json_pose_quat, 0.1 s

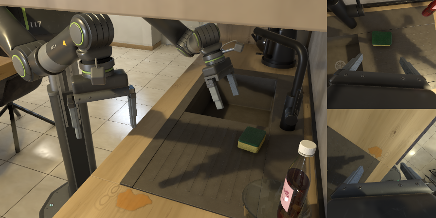R 629 41 214, 10 1 -100, -8 -100 -1, 110. L 496 458 137, 39 22 -90, 52 -85 2, 110. Camera 1175 -51 560, -80 34 -49, 39 92 -1
{"right": {"position": [0.629, 0.041, 0.214], "rotation": [0.005, -0.998, 0.039, -0.048], "gripper": 0.110}, "left": {"position": [0.496, 0.458, 0.137], "rotation": [0.053, -0.937, -0.264, -0.223], "gripper": 0.110}}

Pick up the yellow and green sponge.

{"right": {"position": [0.643, 0.018, 0.227], "rotation": [0.003, -0.996, 0.058, -0.072]}, "left": {"position": [0.531, 0.475, 0.118], "rotation": [0.063, -0.933, -0.283, -0.214]}}
